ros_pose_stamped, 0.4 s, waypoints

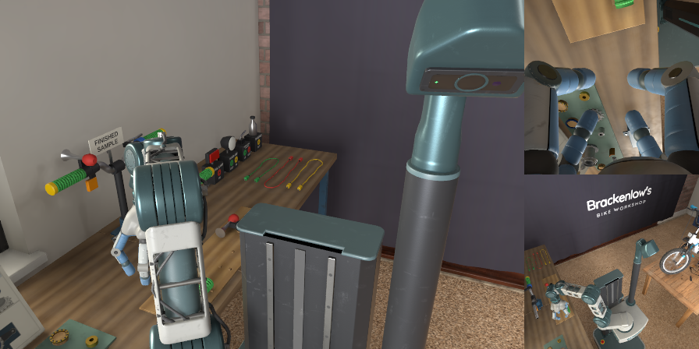R -222 -394 980, 14 -4 -99, 85 51 10, 57, tips 0 -38 157, 38 0 158, 0 38 158, -38 0 158. Base. Camera 381 168 1570, -83 -38 -42, -41 91 -2
pose: {position: {x: -0.2216, y: -0.3938, z: 0.9795}, orientation: {x: 0.494, y: 0.867, z: 0.017, w: 0.068}}
gripper: {position: 0.0569}
thumb: {thumb_x: 0.0000, thumb_y: -0.0380, thumb_z: 0.1574}
index: {index_x: 0.0377, index_y: 0.0000, index_z: 0.1577}
middle: {middle_x: 0.0000, middle_y: 0.0379, middle_z: 0.1575}
ring: {ring_x: -0.0376, ring_y: 0.0000, ring_z: 0.1577}
base: {forward: 0.0000, left: 0.0000, turn_left: 0.000}

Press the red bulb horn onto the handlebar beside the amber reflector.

pose: {position: {x: -0.2216, y: -0.3938, z: 0.9795}, orientation: {x: 0.496, y: 0.866, z: 0.013, w: 0.066}}
gripper: {position: 0.0566}
thumb: {thumb_x: 0.0000, thumb_y: -0.0374, thumb_z: 0.1574}
middle: {middle_x: 0.0000, middle_y: 0.0372, middle_z: 0.1574}
ring: {ring_x: -0.0377, ring_y: 0.0000, ring_z: 0.1577}
base: {forward: -0.0099, left: 0.0000, turn_left: 0.000}
